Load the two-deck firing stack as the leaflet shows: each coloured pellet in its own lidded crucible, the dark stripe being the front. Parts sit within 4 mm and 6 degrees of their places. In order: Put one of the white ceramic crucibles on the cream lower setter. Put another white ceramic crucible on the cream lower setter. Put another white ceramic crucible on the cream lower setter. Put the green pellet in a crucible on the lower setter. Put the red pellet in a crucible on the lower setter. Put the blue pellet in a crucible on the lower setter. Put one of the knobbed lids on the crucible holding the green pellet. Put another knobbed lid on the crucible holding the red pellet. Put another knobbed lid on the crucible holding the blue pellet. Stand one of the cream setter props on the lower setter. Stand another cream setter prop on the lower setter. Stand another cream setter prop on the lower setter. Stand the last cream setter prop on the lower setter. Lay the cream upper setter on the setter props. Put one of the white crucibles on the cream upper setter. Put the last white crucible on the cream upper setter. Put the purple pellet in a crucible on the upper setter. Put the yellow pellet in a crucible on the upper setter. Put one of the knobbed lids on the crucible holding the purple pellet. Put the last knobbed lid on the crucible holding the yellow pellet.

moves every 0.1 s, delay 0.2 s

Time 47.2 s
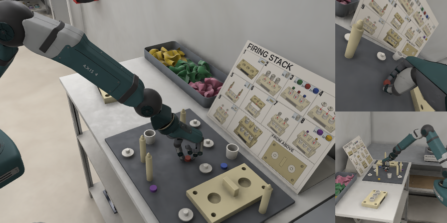C536 R516663422501600500600499502007t515530625i516560626m506544573e413558417

R472480541500492501500t501509498m500500497
R470486544500491500500
R470492546500490500500m500500497
R469495547500490501500
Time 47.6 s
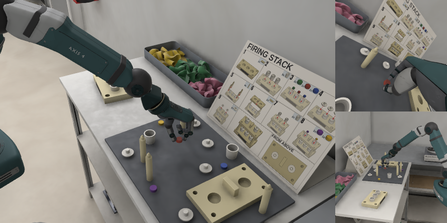C536 R508653433501600500600499510007t514530625i515560626m506544570e405553420

R469496548500489501500
R469496548500489500500m500500497
R468496549500489500500
R468496549501489501500
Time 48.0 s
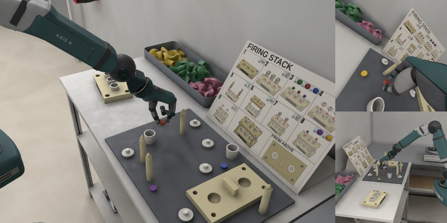C536 R494650454502600500596498527007t515530625i515560626m506544567e394549424

R468496548500489501500
R468497549500488501500
R468497549500488500500
R468496549501488500500
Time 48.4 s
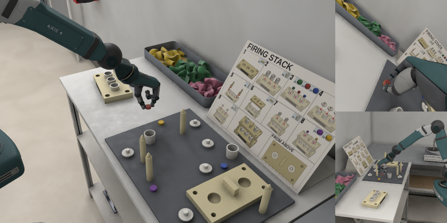C536 R483649470501600500592499540007t515530625i515560626m506544565e390547427

R467496549501488500500
R467497549500488501500
R467497549500488501500
R467497549500488500500
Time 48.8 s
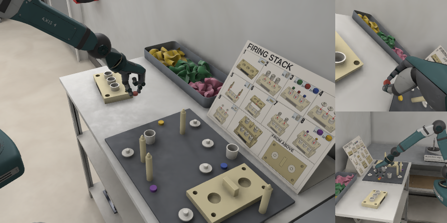C536 R468647492502600500582498557007t515530625i515560626m506544565e385547431

R467497549501488500500
R467498549501488500500
R467501549500488501500
R468507546500489501500
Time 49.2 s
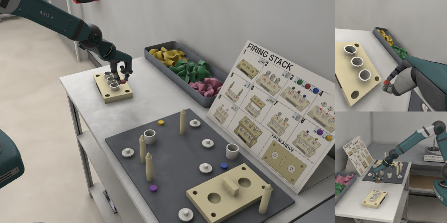C536 R457646508501600500572499569007t515530625i515560626m506544565e384547434

R475514537501492500500
R482518525501495500500
R490515514
R495509506
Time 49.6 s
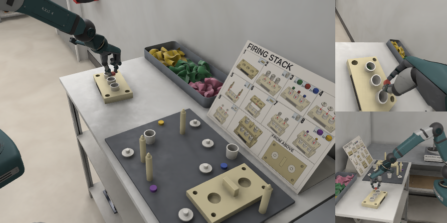C536 R445649525501600500561499579007t515530625i515560626m506544564e384549441

R498504502
hold
R500500501500500500500
R500500500
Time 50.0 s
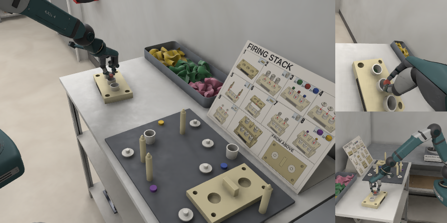C536 R443653529500600501560499580007t515530625i515560626m506544564e385551445

R500501500
R500504500
R500506501
R500505501
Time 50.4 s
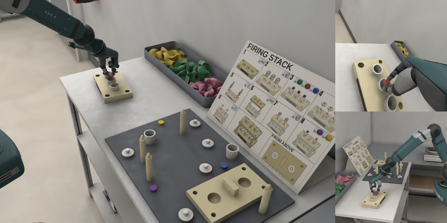C536 R443654529500600501560499580007t515530625i515560626m506544564e386551445

hold
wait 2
Rt501504499i501495499
Rt500501500i500499500
Rt500498500i500502500
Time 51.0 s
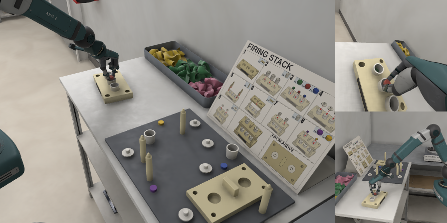C536 R443655529500600501560499580007t515530625i515560626m506544564e386551446

Rt500496500i499504500
Rt500490499i499512499m500500502
hold
Rt500497499i500507499m500500507
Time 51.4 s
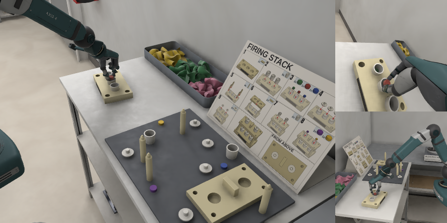C536 R443655529500600501560499580010t515528625i515562626m506544564e386551446

Ri500501500
hold
Rt500502500i500499500m500500502
R502493498m500500502
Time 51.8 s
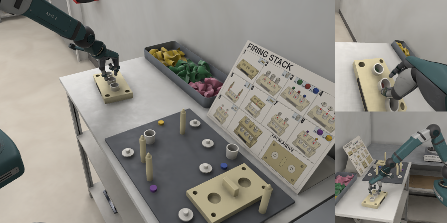C536 R443655529500600501560499580021t515522624i515572626m506544571e386551446

R504481495m500500502
R512473486500503500500m500500502
R522472474500507500500
R531477464500510500500m500500501
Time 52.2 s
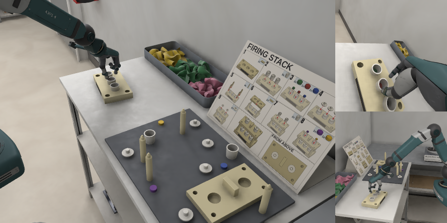C536 R444652528501600501560499580019t515523624i515571626m506543573e385550444

R536484459500511500500
R538490456500512500500
R539493455500512500500
R539494454500512500500
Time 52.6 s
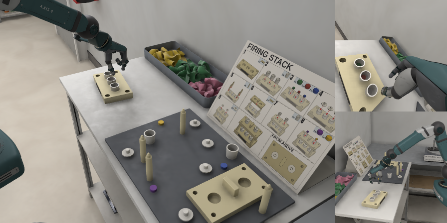C536 R454642516501600501569499572019t515523624i515571626m506543574e383547436

R540496454499512500500
R540497454499512500500
R540497454500512500500
R540496453500512499500
